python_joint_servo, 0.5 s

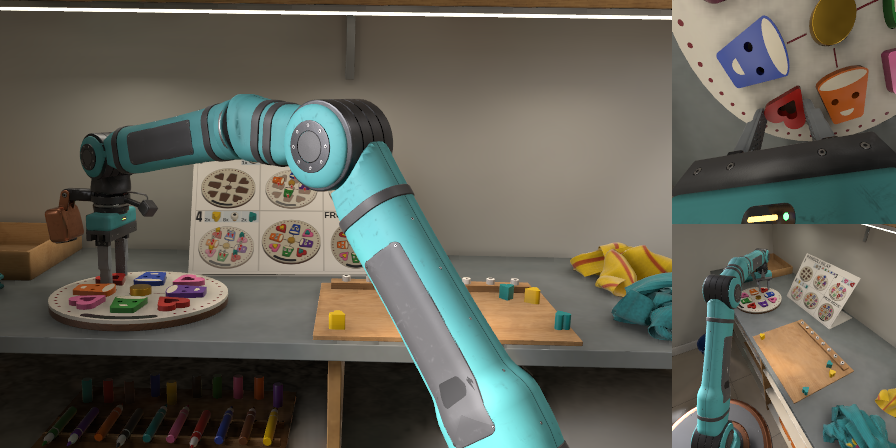R joints -74 32 68 0 79 -30, 318 869 35, 0 0 -100, -97 -23 0, 51. Camera -779 -64 404, 90 39 -19, 40 -92 2
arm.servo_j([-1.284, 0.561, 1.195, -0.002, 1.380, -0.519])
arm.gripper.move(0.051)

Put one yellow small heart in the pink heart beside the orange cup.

arm.servo_j([-1.284, 0.560, 1.188, -0.001, 1.388, -0.519])
arm.gripper.move(0.066)
